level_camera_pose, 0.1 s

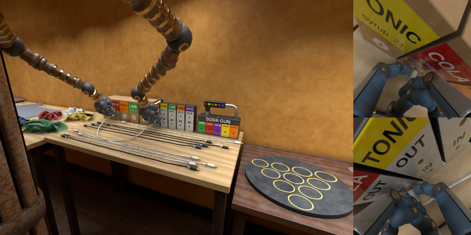R -148 380 1180, 26 78 57, -32 63 -71, 0, tips 0 22 143, 15 3 178, 0 -24 105, -14 2 178. L -491 377 1328, 33 78 54, 40 -63 67, 0, tips 0 -21 145, 20 0 179, 0 24 108, -20 0 179. Base. Camera 429, 0 29 96, 100 -1 0
R463595545526578557468563429000t500500500i500500500m500500500r500500500 L377594582533578554540437567000t500500500i500500500m500500500r500500500 B500500500

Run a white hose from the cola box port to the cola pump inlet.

R463595545526577558468563429000t500510486i509500501m500499507r491500501 Lt500489484m500502505
